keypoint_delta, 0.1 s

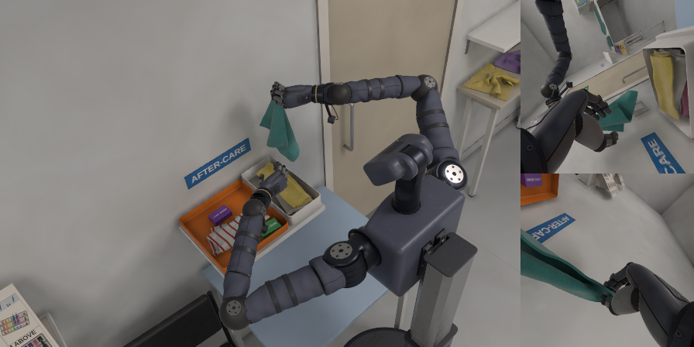R -68 987 1347, -63 10 77, -77 -5 -63, 0, tips 16 42 123, 21 57 126, 4 54 125, -12 50 121, -27 51 110. L -119 1182 1151, -29 24 93, -95 0 -30, 36, tips 15 -21 124, 21 -72 125, 4 -72 126, -13 -73 122, -27 -75 109. Base. Camera 1763, -9 71 70, 99 13 0

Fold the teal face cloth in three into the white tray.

R500500500500500501500501500t500508497i499493497m500498499r500500500l500500500 L510502506490500496498500502t500499500i500501500m500501500r500500500l500500500 B500500500
